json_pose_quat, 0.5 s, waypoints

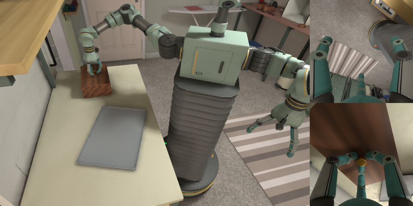R 13 -710 109, 0 0 -100, 43 90 0, 25, tips 0 -20 146, 18 10 146, -18 10 146. L 363 268 240, 0 0 -100, 0 -100 0, 142, tips 0 82 147, 71 -41 147, -71 -41 147. Base. Camera 902 -45 764, -72 -20 -66, -28 96 3
{"right": {"position": [0.013, -0.710, 0.109], "rotation": [0.001, -0.222, -0.975, 0.001], "gripper": 0.025, "thumb": [0.000, -0.020, 0.146], "index": [0.018, 0.010, 0.146], "middle": [-0.018, 0.010, 0.146]}, "left": {"position": [0.363, 0.268, 0.240], "rotation": [0.000, -1.000, 0.000, 0.001], "gripper": 0.142, "thumb": [0.000, 0.082, 0.147], "index": [0.071, -0.041, 0.147], "middle": [-0.071, -0.041, 0.147]}, "base": [0.000, 0.000, 0.000]}

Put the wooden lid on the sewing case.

{"right": {"position": [0.012, -0.710, 0.121], "gripper": 0.040, "thumb": [0.000, -0.027, 0.147], "index": [0.024, 0.014, 0.147], "middle": [-0.025, 0.014, 0.147]}}
